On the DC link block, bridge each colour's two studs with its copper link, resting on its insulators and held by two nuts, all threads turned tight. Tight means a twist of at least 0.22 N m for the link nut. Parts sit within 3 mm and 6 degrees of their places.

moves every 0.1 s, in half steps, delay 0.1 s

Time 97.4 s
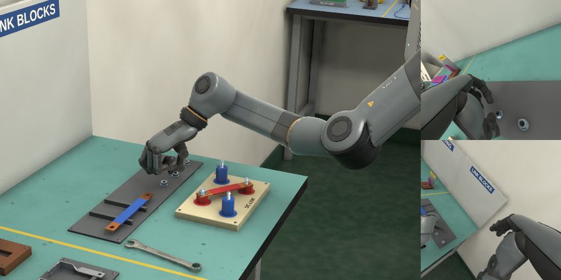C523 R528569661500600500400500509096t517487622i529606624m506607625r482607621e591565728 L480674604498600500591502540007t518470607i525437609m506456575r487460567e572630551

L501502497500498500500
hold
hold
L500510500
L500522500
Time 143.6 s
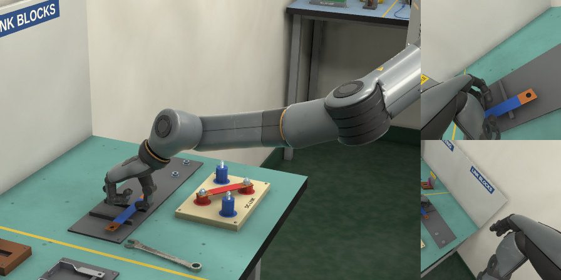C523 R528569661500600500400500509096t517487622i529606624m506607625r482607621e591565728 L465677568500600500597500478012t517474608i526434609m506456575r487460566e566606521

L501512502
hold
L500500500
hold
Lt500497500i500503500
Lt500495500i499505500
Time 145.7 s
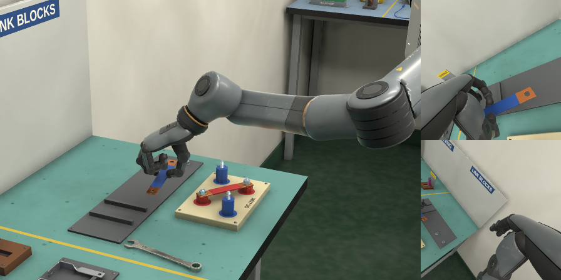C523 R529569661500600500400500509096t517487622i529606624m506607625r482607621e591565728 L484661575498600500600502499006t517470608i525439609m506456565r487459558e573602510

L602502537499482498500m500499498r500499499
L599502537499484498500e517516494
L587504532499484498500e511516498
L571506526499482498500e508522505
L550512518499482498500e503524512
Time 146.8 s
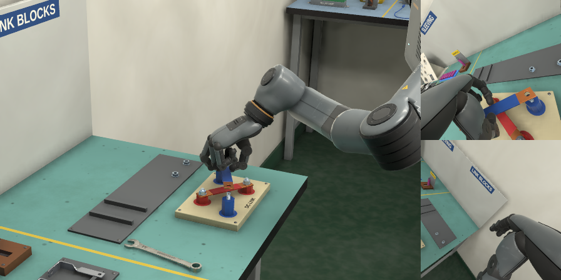C523 R528569661500600500400500509096t517487622i529606623m506607625r482607621e591565728 L514663586498600501597502525007t517470608i525439609m506455563r487458557e580610509

L500506500
L503510501499498498500
L503510501
L500510500
L500512500
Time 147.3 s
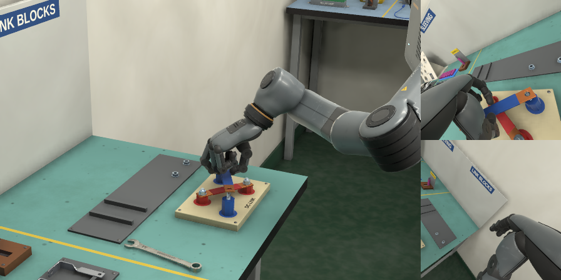C523 R528569661500600500400500509096t517487622i529606624m506607625r482607621e591565728 L514665586498600500596502526007t517470608i525439609m506455563r487458557e580611510

L500512500
L500510500
L500510500
L500510500
L500508500
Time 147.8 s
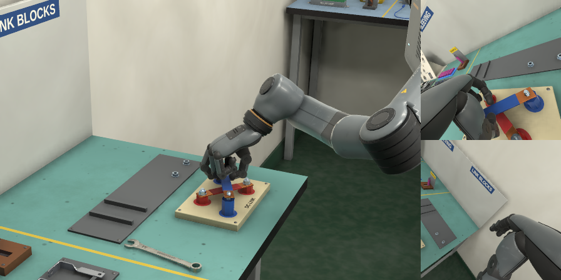C523 R528569661500600500400500509096t517487622i529606624m506607625r482607621e591565728 L514668586498600500596502526007t517470608i525439609m506455563r487458557e580613510

L500504500
hold
hold
hold
Lt501495498i500504498r500499500
L502502499t500499500i500501500r500499500
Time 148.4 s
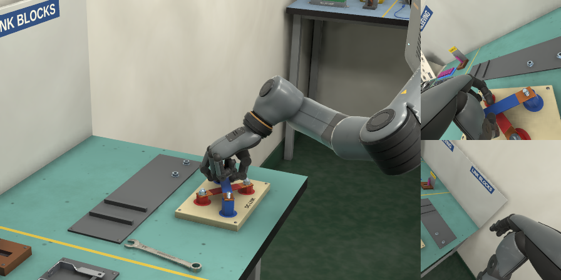C523 R528569661500600500400500509096t517487622i529606623m506607625r482607621e591565728 L514669586498600500596502526007t517470608i525439609m506455563r487458557e580613510

Lt500501500i500499500r500501500
Lt500502500i500498500r500501500
L500500500
Li500497500m500501502r500500502
L499496503m500501507r500501505
L499486503t500499500i500499500m500502507r500502506
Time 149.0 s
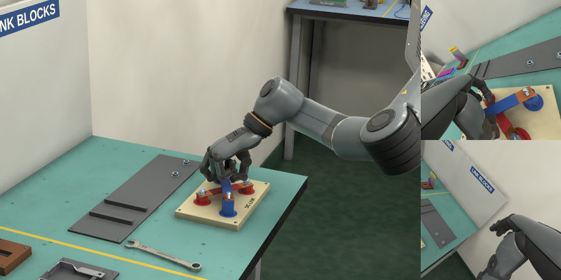C523 R528569661500600500400500509096t517487622i529606624m506607625r482607621e591565728 L514669586498600500596502526009t517472608i525437609m506455563r487458557e580613510

L493476507m500501507r500501506
L477476524501498502500m500500505r500500505
L460482542m500499504
L447490558500498500500
L440496566500496500500r500500501e449506573
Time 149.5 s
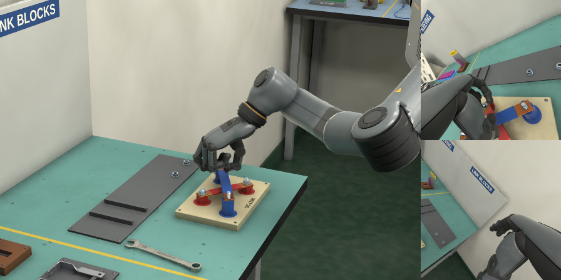C523 R529569661500600500400500509096t517487622i529606624m506607625r482607621e591565728 L509664591498600501596502527008t517471608i526436609m506457573r487460566e576613515

L440500569m500500501e449500577
L439500567498498501500
L440506566498498501500
L444514561501496502500
L460532545
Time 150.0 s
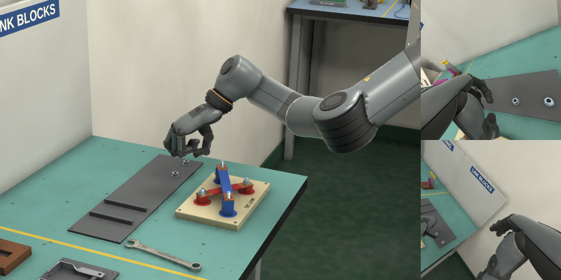C523 R528569661500600500400500509096t517487622i529606624m506607625r482607621e591565728 L491665610498600499595502530008t517471608i526436609m506456575r487460567e562614541

L476546525501498502500
L489542509499498503500
L498530501501498502500
L502516499501498502500
hold
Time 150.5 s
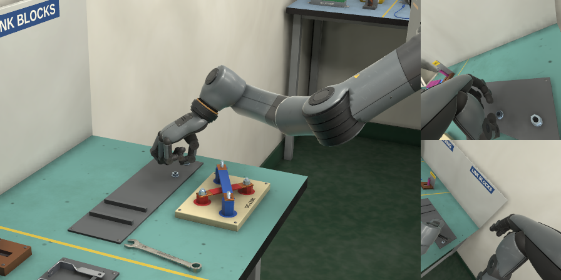C523 R528569661500600500400500509096t517487622i529606624m506607625r482607621e591565728 L486674616498600500595502532008t517471608i526436609m506456575r487460567e562617547

hold
L500502500
L499514498
L499526498e499502506
L500528500
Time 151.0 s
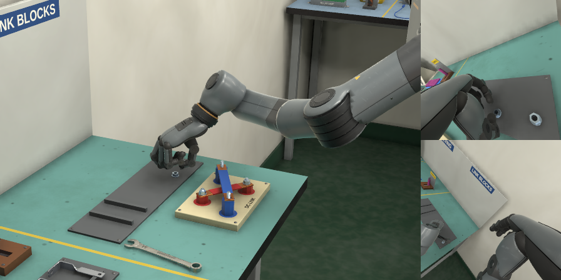C523 R528569661500600500400500509096t517487622i529606624m506607625r482607621e591565728 L486676615497600500595503533008t517471608i526436609m506456575r487460567e562618548

L498522501
hold
hold
L502500499
hold
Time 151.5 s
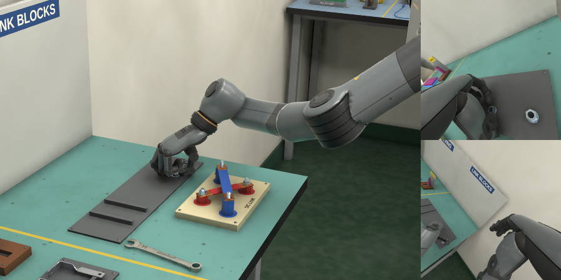C523 R528569661500600500400500509096t517487622i529606624m506607625r482607621e591565728 L486680616497600500595503532008t517471608i526436609m506456575r487460567e562618549

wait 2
Lt500496500i499505500
hold
Li499505500
Lt500498500i499505500
Lt500503500i500501500
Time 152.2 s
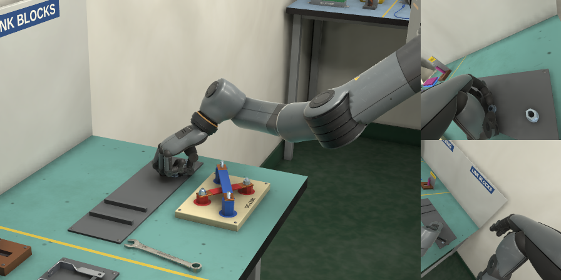C523 R528569661500600500400500509096t517487622i529606624m506607625r482607621e591565728 L486680616497600500595503533003t517468608i525441609m506456575r487460567e562618548

Lt501500499i500503498m500500499r500500499
Lt501496498i500504497m500500497r500500497
Lt501494497i500506496
Lm500500497r500500497
Lt500493497i499507497m500500497r500500497
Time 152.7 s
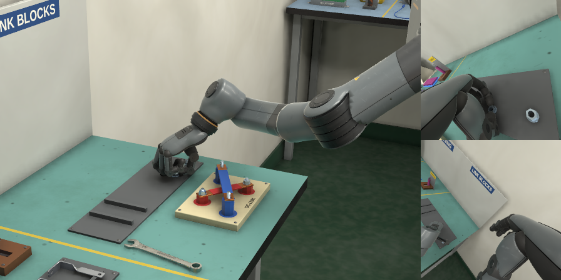C523 R528569661500600500400500509096t517487622i529606624m506607625r482607621e591565728 L486680616497600500595503533003t518469608i525442609m506456572r487460564e562618548

L500494500500498500500m500500497r500500497
L500482500500494500500m500500497r500500497
L500464500500492500500m500500497r500500497
L500446500500490500500
L503430493500490500500t502493497m500500497r500499498
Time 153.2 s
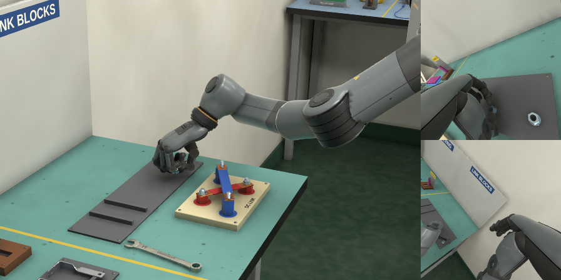C523 R528569661500600500400500509096t517487622i529606624m506607625r482607621e591565728 L486675615497600500593503537003t516469607i525442609m506456568r487460559e561617548

L513420480501492497500e492476472
L525434458501492497500e499482451
L540464432500490500500m500499498r500499498e516496433
L551490416499490498500
L551498413499492498500
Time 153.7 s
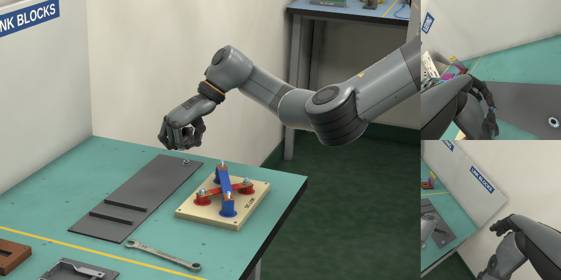C523 R528569661500600499400500509096t517487622i529606624m506607625r482607621e591565728 L492660607498600500590502544003t517469608i525442609m506456565r487458558e562614538

L553502412499492498500
L553502412499490498500
L551502413499490498500e551492423
L552502415501492497500e552482425
L548502419501492497500e551480432
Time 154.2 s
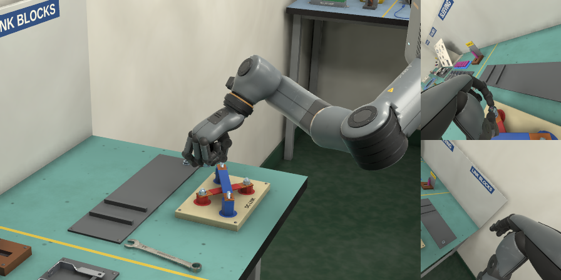C523 R528569661500600499400500509096t517487622i529606624m506607625r482607621e591565728 L506660583498600500586502551004t517469608i525442609m506455564r486458556e575614517

L541504431499490498500e547482447
L530508450499490498500
L518512469499492498500
L509510485499494498500
hold
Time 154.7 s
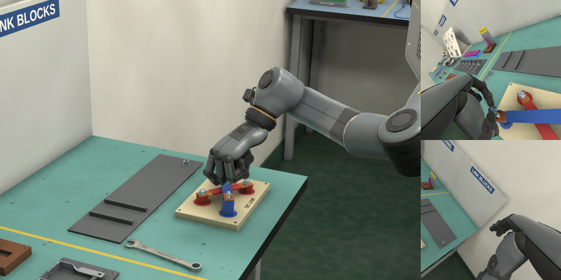C523 R529569661500600500400500509096t517487622i529606623m506607625r482607621e591565728 L515661567499600500581501558004t517469608i525442609m506455564r486458556e586611504

L500502500
hold
hold
L500508500496496505500
L502516499494492509500
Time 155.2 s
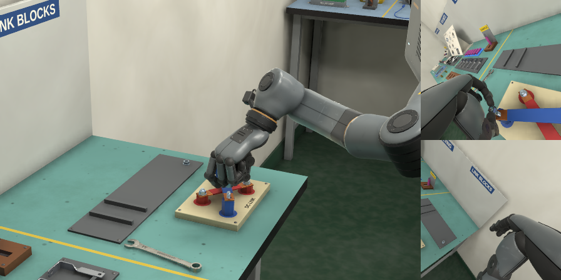C523 R528569661500600500400500509096t517487622i529606623m506607625r482607621e591565728 L516662567499600500581501559004t517469608i525442609m506455564r486458556e586611504

L503516501494490506500
L501510502498488504500
L501506502498484501500
L503506501500482500500
L501504502500480500500
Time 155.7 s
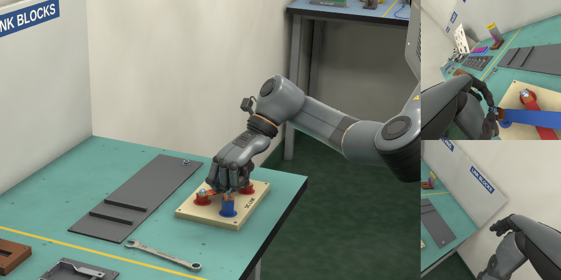C523 R528569661500600500400500509096t517487622i529606624m506607625r482607621e591565728 L516665567495600496574506567004t517469608i525442609m506455564r486458556e585615508

L500506500500478500500
L500508500500482500500
L500508500500488500500
L500506500
L500502500500498500500
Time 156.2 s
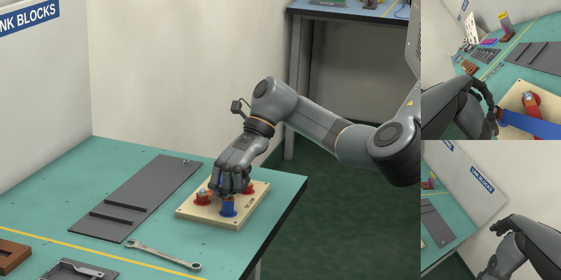C523 R528569661500600500400500509096t517487622i529606623m506607625r482607621e591565728 L516667567496600496561506579003t517468607i525443609m506455564r486458556e584619512

hold
Lt501492498i499507496r500499500
L500502500500504500500
L500502500500522500500e505480478
L499502498502544499500
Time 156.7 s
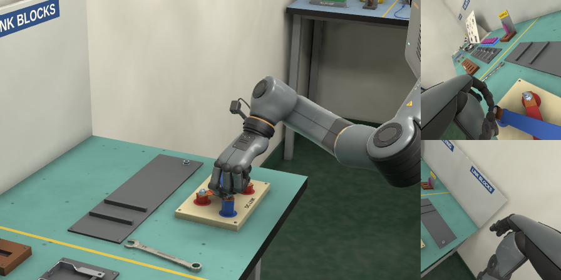C523 R529569661500600500400500509096t517487622i529606624m506607625r482607621e591565728 L516667567496600496561506579002t517468607i525443609m506455564r486457556e584619512

L499502498502560499500
L497502499501570497500
L497502499501574497500e528438447
L497502499502574499500
L497502499502574499500
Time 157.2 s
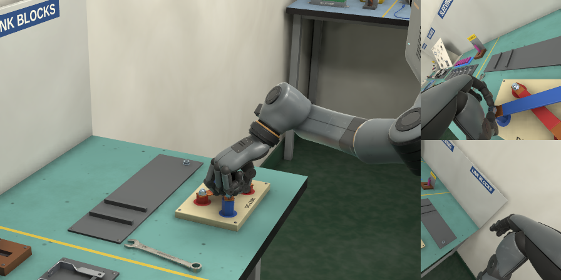C523 R529569661500600500400500509096t517487622i529606624m506607625r482607621e591565728 L515667567496600499593504535002t517468608i525443609m506455564r486457556e590607500

L498500501501570497500
L500500500500544500500
hold
L500500500500504500500
hold
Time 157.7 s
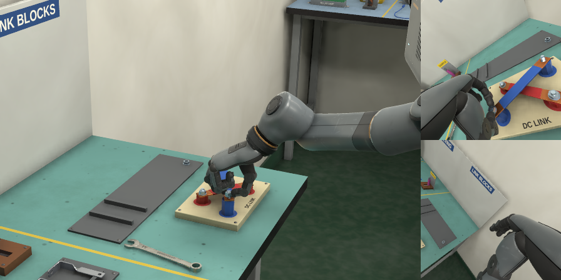C523 R528569661500600500400500509096t517487622i529606624m506607625r482607621e591565728 L515667567497600500599503489002t517468608i525443609m506455564r486457556e594596494

hold
L502500499502492499500t501495497i499505497
L502500499502484499500t501498499i500502499
L502498499501474497500t500501500i500499500
L503496501501460497500t500502500e484522515
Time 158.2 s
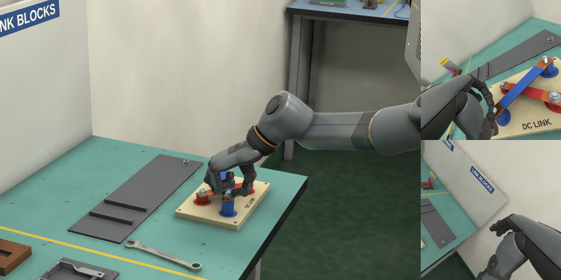C523 R528569661500600500400500509096t517487622i529606624m506607625r482607621e591565728 L515667567498600501600502496002t517468608i525443609m506455564r486457556e594598494

L503498501501434497500t500503500i500498500
L503500498499416498500i500498500
L515502486497440499500t500501500
L525504479498478501500
L518506503t500499500
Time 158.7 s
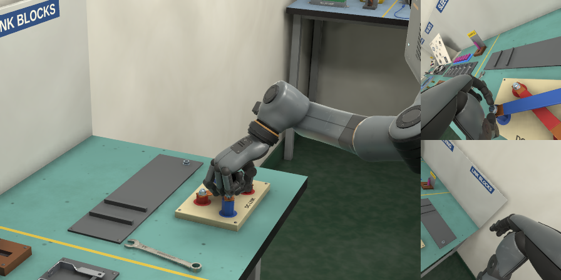C523 R528569661500600499400500509096t517487622i529606624m506607625r482607621e591565728 L517667565499600500588501547007t517471608i525439609m506455564r486457556e591607499

L501502535500500500500i500501499e477516524
L481500548
L470504545i500504498
R498504511 L474504512i500506498
L484498475i500500499m500501504r500502504
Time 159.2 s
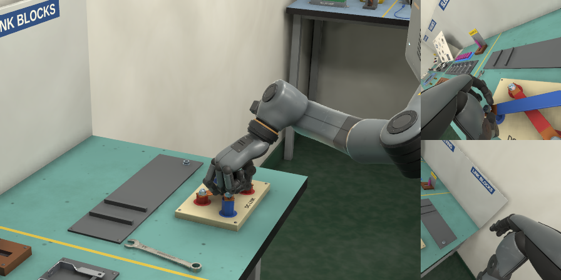C523 R528570661500600500400500509096t517487622i529606624m506607625r482607621e591565728 L514668571499600501588501548006t517470608i525439608m506455564r486457556e585611505

L506498449i500499501m500500506r500501505
R504496491 L524498444t500499500i500498501m500500506r500501505
R500498493 L529502460m500500506r500501505
R497500495 L526502496t499497499r500501504
L512502530m500501503r500501504
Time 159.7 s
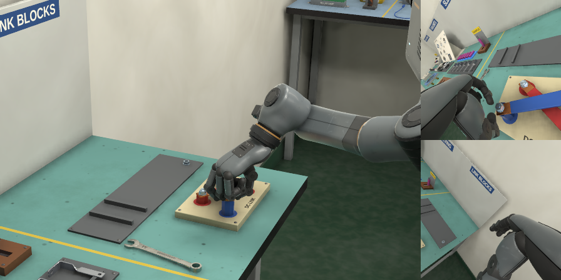C523 R529569660499600500400500509096t517487622i529606624m506607625r482607621e591565728 L518668562498600501588501548005t517469608i525439609m506456571r487459563e592607499

L497500552m500500502e469522529
R502500506 L479500549m500500502
L472502542r500500501
L474502504i500503499
L485498472
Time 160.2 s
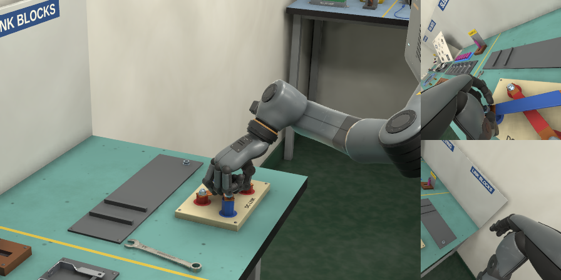C523 R528569661500600500400500509096t517487622i529606623m506607625r482607621e591565728 L515668571499600501588501548005t517468607i525438609m506456575r487460566e586611505

L507500451
L522500446
L529502460
R498500494 L526502493
L513502527
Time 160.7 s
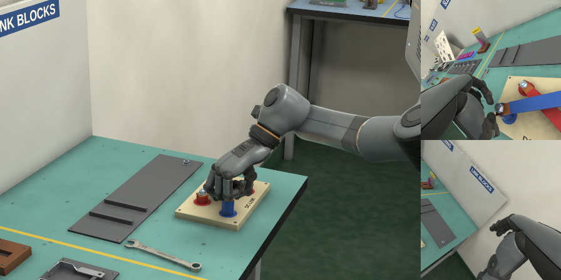C523 R529569661500600500400500509096t517487622i529606624m506607625r482607621e591565728 L518668562499600501588501548005t517469607i525439609m506456575r487460566e592607499

L496500553e472524530
L479500549e463520535
L474502540
R502500506 L474502504
L485498472
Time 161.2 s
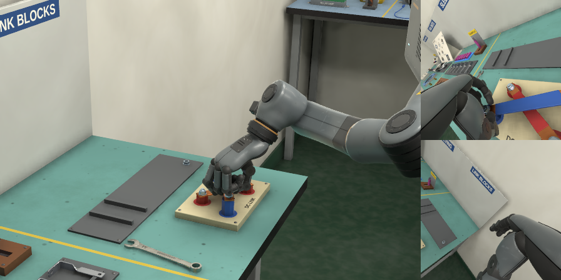C523 R528569661500600500400500509096t517487622i529606624m506607625r482607621e591565728 L515668571499600501588501548005t517469607i525438609m506456575r487460566e586611505

R501498494 L507500451
L522500446
L529502460
R498500494 L526500493
L513500527
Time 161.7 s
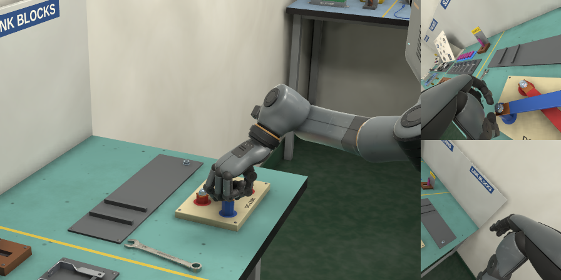C523 R529569661500600500400500509096t517487622i529606624m506607625r482607621e591565728 L518668562498600501588501548005t517469607i525439609m506456575r487460566e592607499

L496502550e472524530
R500500507 L479500549e463520535
L473502543
R502500506 L475502506
L485500472
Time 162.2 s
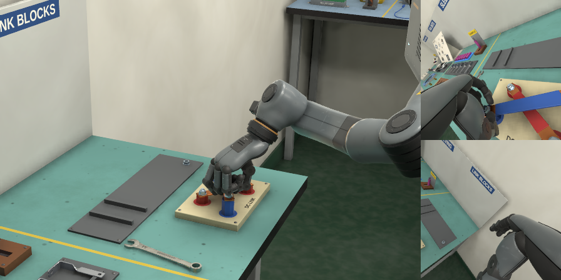C523 R528569661500600500400500509096t517487622i529606623m506607625r482607621e591565728 L515668571499600501588501548005t517469607i525438609m506456575r487460566e586611505

R503498493 L506500449
L522500446
R500500496 L528502458
R498500494 L527502490
L514500526
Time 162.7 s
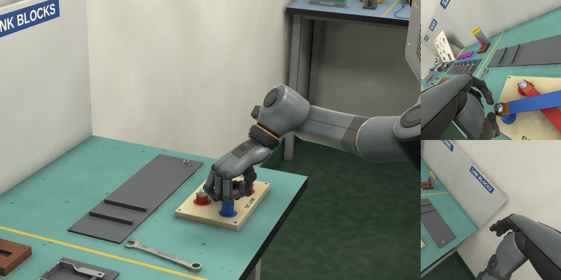C523 R529569661500600500400500509096t517487622i529606624m506607625r482607621e591565728 L518668562498600501588501548005t517469607i525439609m506456575r487460566e592607499

L497500552
R500502507 L477500550e463522535
L471502544
R500500507 L475502506
L486498471
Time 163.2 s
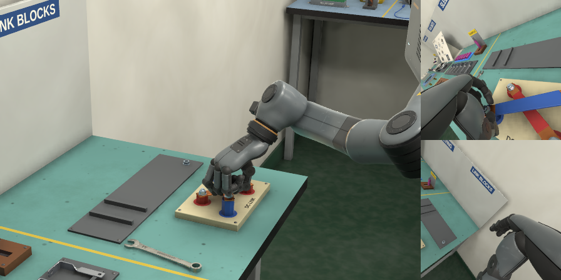C523 R528570661500600500400500509096t517487622i529606624m506607625r482607621e591565728 L515668571499600501588501548005t517469607i525438609m506456575r487460566e586611505

R504498495 L506498449
R502498492 L522500446
L529502460
L527502490
L512500526
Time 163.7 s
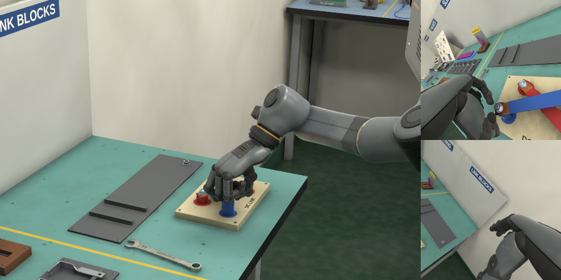C523 R529569661500600499400500509096t517487622i529606623m506607625r482607621e591565728 L517668563499600501588501548005t517469608i525439609m506456575r487460566e591607499

L496500550e471522528
L480498551
L473502543
R502500506 L475502506
L485498472
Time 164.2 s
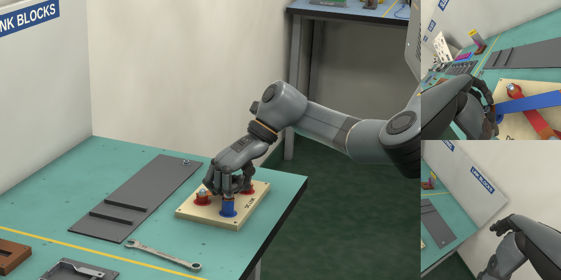C523 R528569661500600500400500509096t517487622i529606624m506607625r482607621e591565728 L515668571499600501588501548005t517469607i525438609m506456575r487460566e586611505

R502498496 L506498449
L519500448
L514498477
R498500494 L505494516t499497499
L499494524t500499500
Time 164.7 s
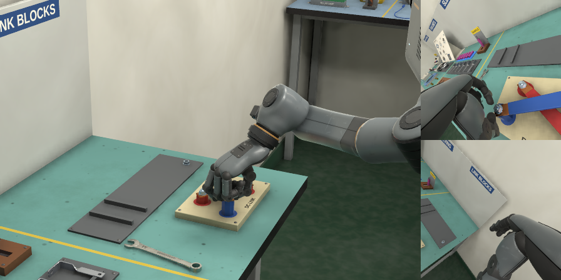C523 R529569661500600500400500509096t517487622i529606624m506607625r482607621e591565728 L516668564499600501588501548005t517469608i525439609m506456575r487460566e590608500

R499502506 L498498515
L500500504
hold
hold
hold
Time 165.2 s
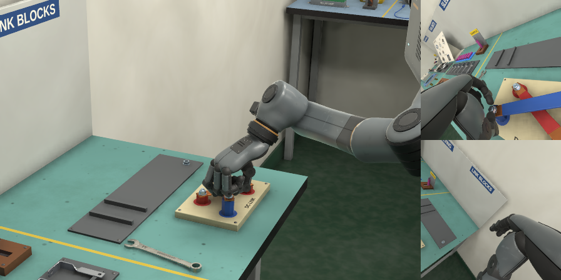C523 R529569661500600500400500509096t517487622i529606624m506607625r482607621e591565728 L516667567499600501588501548004t517468608i525439609m506456575r487460566e589609502

L512504485e510486486
L524506478
L517504504
L498500537
L478500547
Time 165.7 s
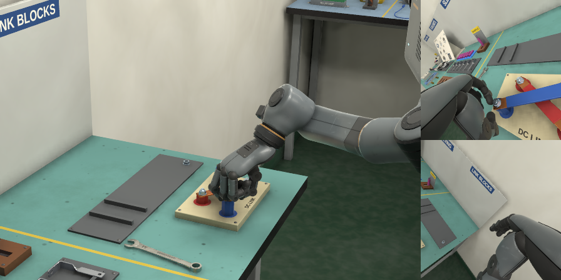C523 R529569660500600500400500509096t517487622i529606624m506607625r482607621e591565728 L519668565498600500588501548005t517468608i525437610m506456575r487460566e589609501

L470502543
R499502510 L473500510
L486498474
L506498449
L523500443t499500500e531468464
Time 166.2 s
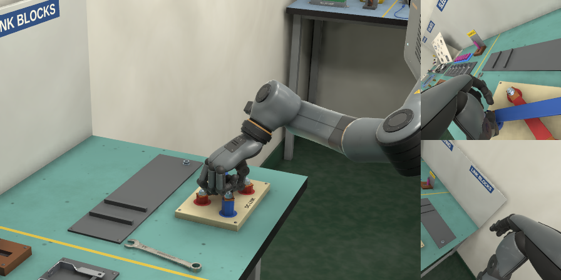C523 R528569662500600499400500509096t517487622i529606624m506607625r482607621e591565728 L513668569499600501588501547007t520471609i525439609m506456575r487460566e588610503

R500498493 L529502456t496496498
R497500492 L528502492
R497502499 L514500529
L496500553
R500500507 L477500550
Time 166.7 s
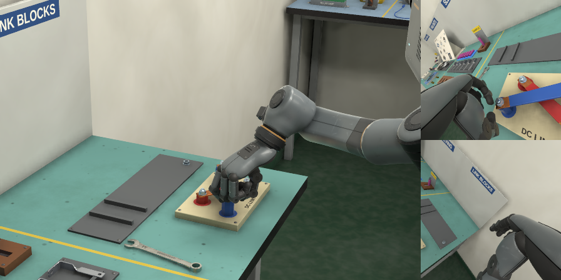C523 R528569660500600500400500509096t517487622i529606623m506607625r482607621e590565728 L519668564499600500587501548005t517469607i525439609m506456575r487460566e590609501

R500500507 L468500551
R499502510 L474500512499502498500
L486498474
L506498449e523470469
R504496491 L523500443e533468462
